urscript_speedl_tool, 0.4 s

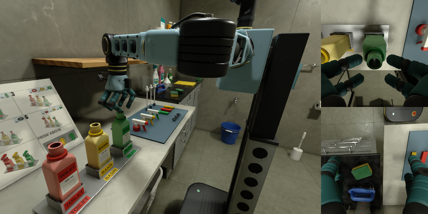R 238 121 1151, 0 100 0, -43 0 -90, 112, tips 19 -66 131, 19 66 131, -19 66 131, -19 -66 131. L -140 200 495, 0 100 0, 40 0 92, 33, tips 19 25 109, 19 -25 109, -19 -25 109, -19 25 109. Base. Camera 376, 1 34 94, 100 -4 0

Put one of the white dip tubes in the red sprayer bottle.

speedl(in_tool([0.000, 0.000, 0.000, 0.00, 0.00, 0.00]), a=5) # right
rq_move(0) # right
set_thumb([0.000, 0.000, 0.000]) # right
set_index([0.000, 0.000, 0.000]) # right
set_middle([0.000, 0.000, 0.000]) # right
set_ring([0.000, 0.000, 0.000]) # right
speedl(in_tool([-0.001, 0.000, -0.004, 0.00, 0.00, 0.00]), a=5) # left
rq_move(176) # left
set_thumb([0.000, 0.005, 0.010]) # left
set_index([0.000, -0.005, 0.010]) # left
set_middle([0.000, -0.004, 0.010]) # left
set_ring([0.000, 0.004, 0.010]) # left
set_base([0.000, 0.000, 0.000])
